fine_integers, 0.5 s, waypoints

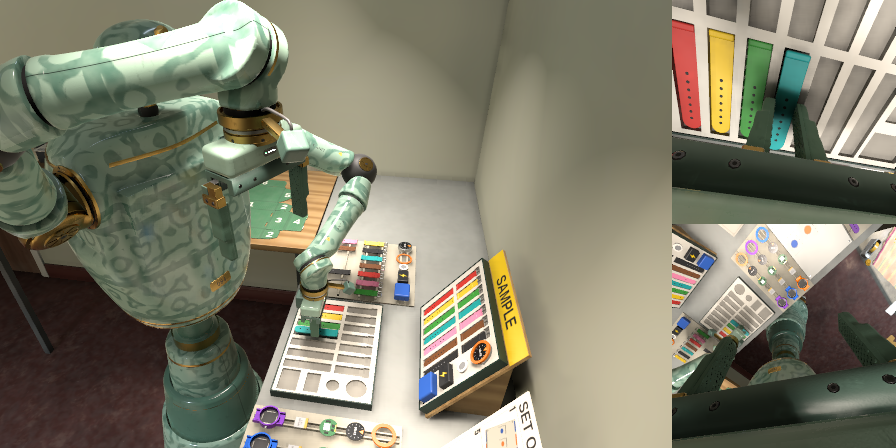R 463 -158 583, 3 0 -100, -10 -99 0, 110. L 301 145 42, 0 0 -100, 40 -92 0, 21. Base. Camera 790 -491 885, -46 70 -55, 83 55 -1
46331,-15781,58279,-31338,1643,-503,11000,30143,14517,4181,30742,6439,-15,2079,0,0,0

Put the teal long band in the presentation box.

46310,-15763,58284,-31338,1645,-501,11000,30130,14565,3212,30744,6437,14,1119,1,0,-2
